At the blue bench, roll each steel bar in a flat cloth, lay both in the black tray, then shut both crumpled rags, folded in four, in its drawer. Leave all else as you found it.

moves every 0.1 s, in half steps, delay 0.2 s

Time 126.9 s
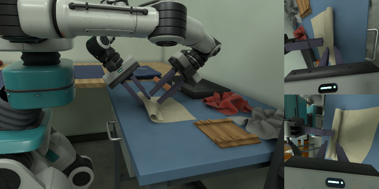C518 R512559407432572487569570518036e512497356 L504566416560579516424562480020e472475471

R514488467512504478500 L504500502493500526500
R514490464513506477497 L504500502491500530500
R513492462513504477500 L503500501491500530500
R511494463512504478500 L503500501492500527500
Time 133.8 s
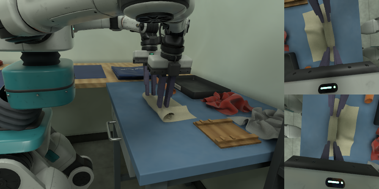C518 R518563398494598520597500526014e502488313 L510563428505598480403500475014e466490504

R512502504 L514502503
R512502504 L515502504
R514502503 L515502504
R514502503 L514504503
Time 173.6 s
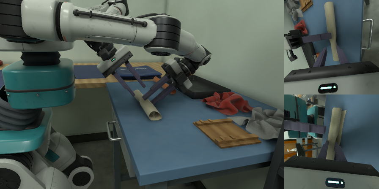C518 R504565413426565481563576517027e511505367 L498558424560578517425563480042e472477480

L504506488501500497500
L502502492
hold
hold
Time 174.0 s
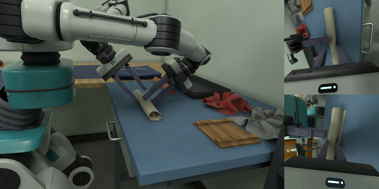C518 R504565413426565481563576517027e511505367 L498560421562576516426564480042e473478476

hold
L503504501
L507508503
L509512503
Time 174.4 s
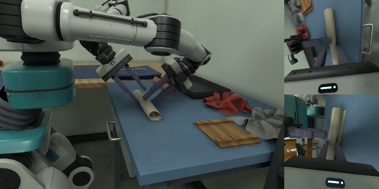C518 R504565413426565481563576517027e511505367 L498560421562576516426565480042e473478476

L509514503
L508514502
L508512502
L506510501
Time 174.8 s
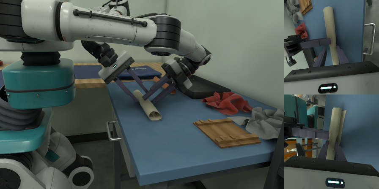C518 R504565413426565481563576517027e511505367 L501563421562576516426565480042e473480477

L504508502
hold
hold
L500498500500500500495
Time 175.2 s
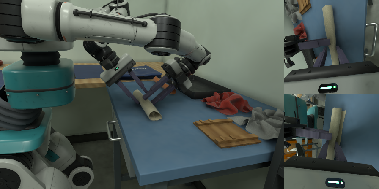C518 R504565413426565481563576517027e511505367 L501565422562576516426565480042e473481477

L500500500
hold
hold
L499500498500500500490
hold
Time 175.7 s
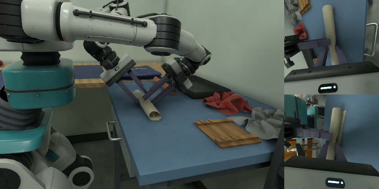C518 R504565413426565481563576517027e511505367 L501565422562576516426565481037e473481477

L500498500
L500498500500500500490
L500498500500500500490
L501498502500500500490
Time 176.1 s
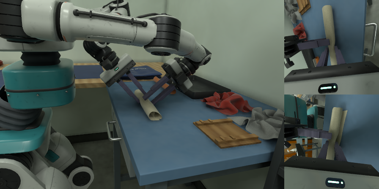C518 R505565413426565481563576516027e511505367 L501565421562577516426564481022e473481477

L501498502499500498490
L503498501499498498490
hold
hold
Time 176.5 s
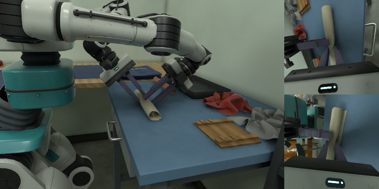C518 R505565413426565481563576516027e510505367 L501565421562577516426564481021e473481477

hold
R497498499501500502510
R496498501501500502508
R494496499
R494498499500500500508
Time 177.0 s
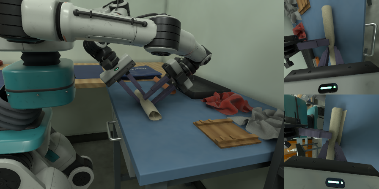C518 R504565413426564481562577516030e511505367 L501565421562577516426564480021e473481477

R497500499
R497496499500498500505 L501498502502500499500
R500494500
R506490501502502499500
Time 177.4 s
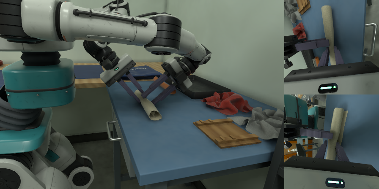C518 R504564413426565481563576516040e511504366 L501565421562577516426564480021e473481477

R510484501503502498500 L500498500
R514480500504502495500
R516480499503502493500
R516484499504504492500
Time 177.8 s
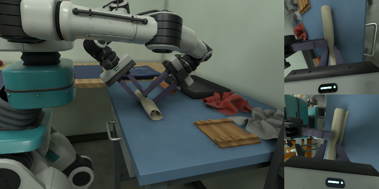C518 R506561413428567483564574517040e511502365 L501565422562577517426564481021e473481477

R514486493508504490500 L499496498498500504500
R513488487508504487500e507472457 L500496500497500509500
R514488478508504483500 L503498501496500515500
R514488471510504479497 L500498500493500522500
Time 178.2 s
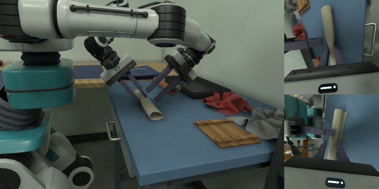C518 R509558411433573488571568519040e512497358 L501565422559579516423561480021e473480478

R515490466513506477500 L500498500492500527500
R515490461513506477500 L500498500491500530500
R515492461512504478500 L499498498491500530500
R513492462513502479500 L499498498492502527500
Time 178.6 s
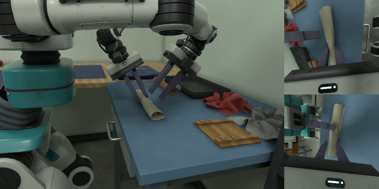C518 R512556404446584497582553521037e511491341 L502565422542590511413543477021e472481486

R509494463513502479500 L499498498494502523500
R507496464513502479500 L497500499495500521500
R506498462511502481500 L496500501496500519500
R505498461511502481500 L497502502495500518500
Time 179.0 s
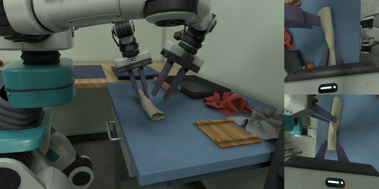C518 R514555396461592506590537524037e507488325 L501565421524597506406524475021e471484489

R503498462511502481500 L496502501495500518500
R503498464509502482503 L494502499495500521500
R502498470506500484500 L494502499495500521500
R499498477504500485505 L494500502495500521500
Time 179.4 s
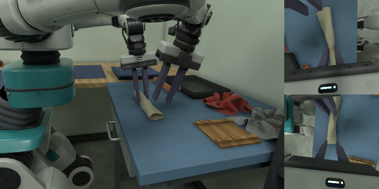C518 R515555388475596514595521525037e500488310 L501565422509600502404509475021e471487490

R496500483505500487500 L494500502495500521500
R497500488504500488506 L496500501494500523500
R496500491502500489500 L494498499493500526500
R496500491502500489500 L493498500492500527500
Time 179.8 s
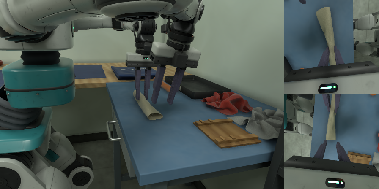C518 R515554384486597518596509525043e495489303 L500565422492600498404492475021e472490490

R494500492503500491500 L493498500492500527500
R496500493502500492503 L493498500493500526500
R495500496501500494500 L493498500493500526500
R495500496 L493498500493500526500
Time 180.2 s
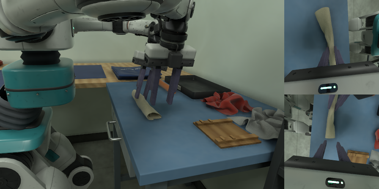C518 R514554382493598520597502525046e491489299 L498565422472596492408471476021e473495487

R496500498 L493500500493500526500
R494500499500500500500 L493500500493500526500
R494500499 L493500500493500526500
R494502499500500500503 L492500498493500526500
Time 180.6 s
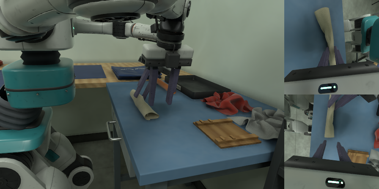C518 R513554381494598520597500525046e490490298 L497565422453587487415452478021e474500482

R493502500 L492502498493500526500
R493502500e497492499 L493502500495500525500
R496502501 L493502500494500523500
R496500501 L493502500495502521500
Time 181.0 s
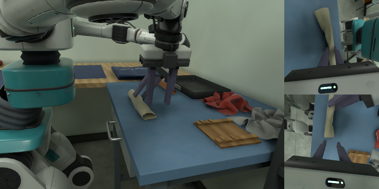C518 R512555381494598520597500525046e490489297 L495565421437576483427435480021e475506473

R496500501 L492502498497502517500e502502453
R497502499 L494502499498500511500e503490462
L500500500
hold
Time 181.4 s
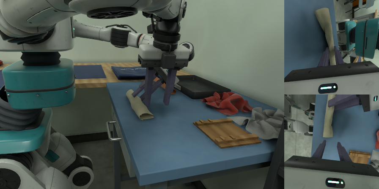C518 R511555381494598520597500525049e489488297 L494565421428566481436425483021e475507464

hold
hold
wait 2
L500500500501500502510
L497498499501500502509
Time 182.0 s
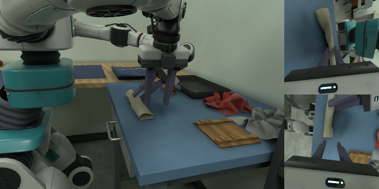C518 R511555381494598520597500525049e489488297 L494565421428566481436425483021e475507464

hold
L497496499500500500512
L497494499
L497494499498500501506
